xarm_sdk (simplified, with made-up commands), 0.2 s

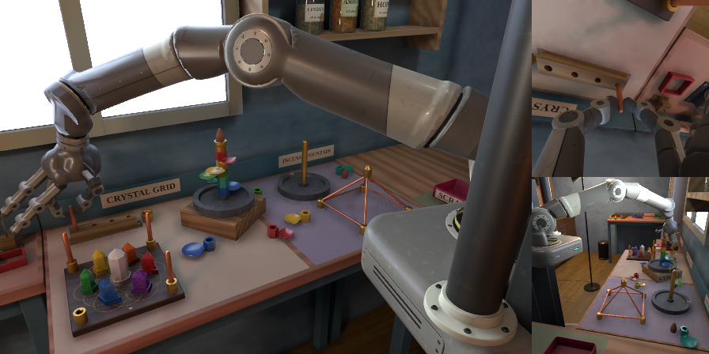R 550 682 87, 22 25 -94, -53 84 10, 5, tips 0 -16 176, 30 124 157, 0 13 178, -30 124 158. Camera -316 446 519, 88 -23 -42, -25 -97 -1
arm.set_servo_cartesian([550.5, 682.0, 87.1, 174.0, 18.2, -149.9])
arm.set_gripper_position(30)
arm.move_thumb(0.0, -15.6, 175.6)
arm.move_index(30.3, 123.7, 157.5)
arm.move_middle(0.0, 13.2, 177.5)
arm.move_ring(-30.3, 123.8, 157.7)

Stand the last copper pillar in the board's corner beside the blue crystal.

arm.set_servo_cartesian([550.6, 682.4, 87.0, 174.0, 18.2, -149.9])
arm.set_gripper_position(0)
arm.move_thumb(0.0, 4.4, 165.6)
arm.move_index(30.3, 115.7, 163.5)
arm.move_middle(0.0, -17.8, 160.5)
arm.move_ring(-30.3, 116.8, 163.7)
